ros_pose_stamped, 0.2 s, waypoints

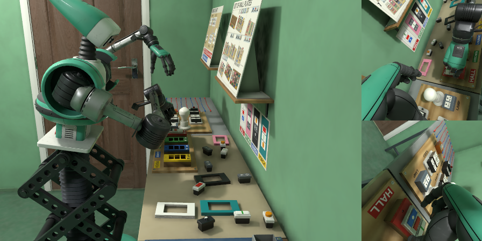R 367 206 76, 45 0 -89, -2 100 -1, 38, tips 14 10 124, 15 82 126, 7 44 66, -10 42 58, -22 41 53. L 320 369 302, 2 0 -100, -71 70 -1, 96, tips 15 12 123, 21 -106 124, 4 -106 125, -13 -107 122, -28 -104 102. Base. Camera 369 -1270 546, 3 96 -29, 100 -3 0
right_pose: {position: {x: 0.3668, y: 0.2062, z: 0.0764}, orientation: {x: -0.012, y: 0.973, z: -0.004, w: 0.230}}
right_gripper: {position: 0.0382}
right_thumb: {thumb_x: 0.0144, thumb_y: 0.0098, thumb_z: 0.1244}
right_index: {index_x: 0.0147, index_y: 0.0822, index_z: 0.1255}
right_middle: {middle_x: 0.0066, middle_y: 0.0438, middle_z: 0.0665}
right_ring: {ring_x: -0.0098, ring_y: 0.0416, ring_z: 0.0585}
right_little: {little_x: -0.0221, little_y: 0.0408, little_z: 0.0528}
left_pose: {position: {x: 0.3197, y: 0.3690, z: 0.3023}, orientation: {x: -0.385, y: 0.923, z: -0.002, w: 0.010}}
left_gripper: {position: 0.0960}
left_thumb: {thumb_x: 0.0150, thumb_y: 0.0120, thumb_z: 0.1231}
left_index: {index_x: 0.0211, index_y: -0.1057, index_z: 0.1242}
left_middle: {middle_x: 0.0040, middle_y: -0.1062, middle_z: 0.1253}
left_ring: {ring_x: -0.0125, ring_y: -0.1069, ring_z: 0.1215}
left_little: {little_x: -0.0281, little_y: -0.1044, little_z: 0.1022}
base: {forward: 0.0000, left: 0.0000, turn_left: 0.000}

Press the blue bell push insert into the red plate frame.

right_pose: {position: {x: 0.3703, y: 0.1844, z: 0.0796}, orientation: {x: -0.006, y: 0.996, z: -0.031, w: 0.083}}
right_gripper: {position: 0.0409}
right_thumb: {thumb_x: 0.0145, thumb_y: 0.0079, thumb_z: 0.1243}
right_index: {index_x: 0.0148, index_y: 0.0838, index_z: 0.1255}
right_middle: {middle_x: 0.0066, middle_y: 0.0438, middle_z: 0.0725}
right_ring: {ring_x: -0.0098, ring_y: 0.0408, ring_z: 0.0634}
right_little: {little_x: -0.0211, little_y: 0.0398, little_z: 0.0558}
left_pose: {position: {x: 0.3199, y: 0.3689, z: 0.3023}, orientation: {x: -0.385, y: 0.923, z: -0.002, w: 0.010}}
base: {forward: 0.0001, left: 0.0000, turn_left: 0.000}
